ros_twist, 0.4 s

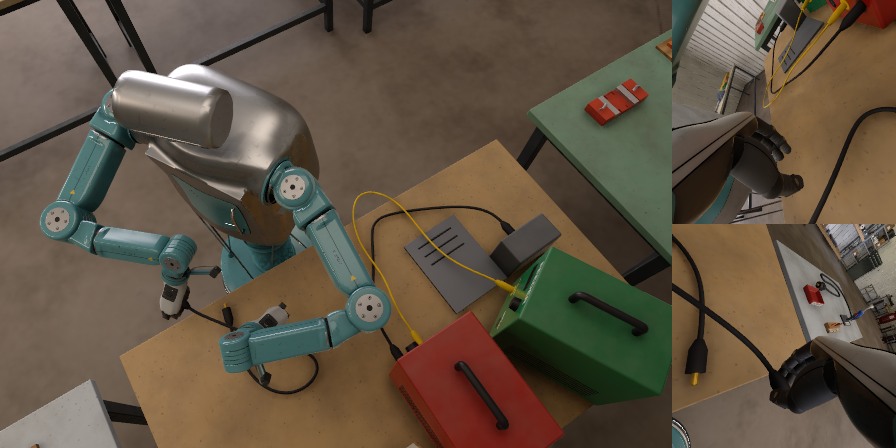R 380 38 86, -18 -17 -97, 98 2 -18, 18, tips 15 36 124, 21 70 125, 5 69 124. L 333 285 125, -2 -26 -97, 98 -21 4, 34, tips 15 -22 125, 21 -71 125, 4 -72 125. Base. Camera 491 571 1334, -36 -21 -91, -47 88 -1

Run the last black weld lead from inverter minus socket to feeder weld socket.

right_twist: {linear: {x: -0.007, y: 0.009, z: -0.002}, angular: {x: 0.00, y: 0.00, z: 0.02}}
right_gripper: {position: 0.003}
right_thumb: {thumb_x: 0.000, thumb_y: 0.000, thumb_z: 0.000}
right_index: {index_x: 0.000, index_y: 0.000, index_z: 0.000}
right_middle: {middle_x: 0.000, middle_y: 0.000, middle_z: 0.000}
left_twist: {linear: {x: 0.000, y: 0.000, z: 0.000}, angular: {x: 0.00, y: 0.00, z: 0.00}}
left_gripper: {position: 0.034}
left_thumb: {thumb_x: 0.000, thumb_y: 0.000, thumb_z: 0.000}
left_index: {index_x: 0.000, index_y: 0.000, index_z: 0.000}
left_middle: {middle_x: 0.000, middle_y: 0.000, middle_z: 0.000}
cmd_vel: {linear: {x: 0.008, y: -0.006}, angular: {z: -0.009}}
